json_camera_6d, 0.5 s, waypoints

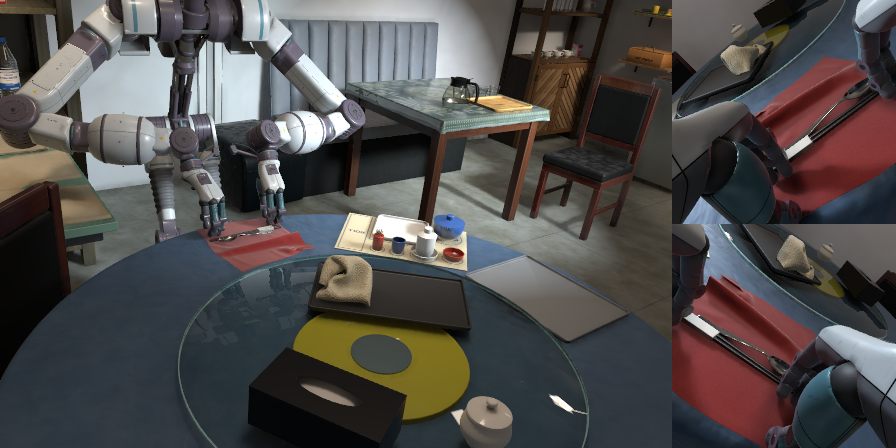R -364 7 1698, -6 91 40, 61 35 -71, 35, tips 21 30 153, 29 86 154, 6 86 154. L -209 -26 1801, -7 92 39, -47 -37 80, 30, tips 21 -32 153, 30 -82 154, 6 -83 155. Base. Camera 794, 9 -90 -43
{"right": {"position": [-0.364, 0.007, 1.698], "rotation": [0.787, -0.200, 0.584, 0.614, 0.352, -0.706], "gripper": 0.035, "thumb": [0.021, 0.030, 0.153], "index": [0.029, 0.086, 0.154], "middle": [0.006, 0.086, 0.154]}, "left": {"position": [-0.209, -0.026, 1.801], "rotation": [-0.878, 0.123, -0.462, -0.473, -0.374, 0.798], "gripper": 0.030, "thumb": [0.021, -0.032, 0.153], "index": [0.030, -0.082, 0.154], "middle": [0.006, -0.083, 0.155]}, "base": [0.000, 0.000, 0.000]}

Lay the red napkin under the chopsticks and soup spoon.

{"right": {"position": [-0.363, 0.012, 1.694], "rotation": [0.787, -0.199, 0.584, 0.614, 0.350, -0.708], "gripper": 0.008, "thumb": [0.022, 0.049, 0.149], "index": [0.029, 0.073, 0.152], "middle": [0.006, 0.079, 0.152]}, "left": {"position": [-0.205, -0.022, 1.798], "rotation": [-0.878, 0.125, -0.462, -0.474, -0.368, 0.800], "gripper": 0.002, "thumb": [0.023, -0.052, 0.149], "index": [0.030, -0.071, 0.151], "middle": [0.006, -0.078, 0.153]}, "base": [0.000, 0.000, 0.000]}
